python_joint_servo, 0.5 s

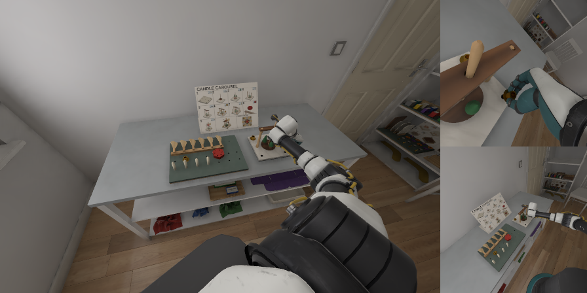R joints 3 57 71 21 -79 90, 323 -722 72, 0 1 -100, -16 -99 -1, 13, tips 15 33 124, 24 61 125, 6 61 125, -10 43 56, -22 41 51. Torso joints 361. Base. Head -36 45. Camera 71 -55 683, 56 -41 -72, -59 -81 1
arm.servo_j([0.056, 1.002, 1.248, 0.371, -1.387, 1.573])
arm.gripper.move(0.013)
arm.move_thumb(0.015, 0.033, 0.124)
arm.move_index(0.024, 0.061, 0.125)
arm.move_middle(0.006, 0.061, 0.125)
arm.move_ring(-0.010, 0.043, 0.056)
arm.move_little(-0.022, 0.041, 0.051)
torso.move(0.361)
base.move(0.000, 0.000, 0.000)
head.move(-0.626, 0.779)

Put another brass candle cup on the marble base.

arm.servo_j([0.071, 0.973, 1.209, 0.337, -1.355, 1.554])
arm.gripper.move(0.000)
arm.move_thumb(0.016, 0.044, 0.121)
arm.move_index(0.023, 0.055, 0.123)
arm.move_middle(0.006, 0.055, 0.123)
arm.move_ring(-0.011, 0.043, 0.056)
arm.move_little(-0.021, 0.041, 0.051)
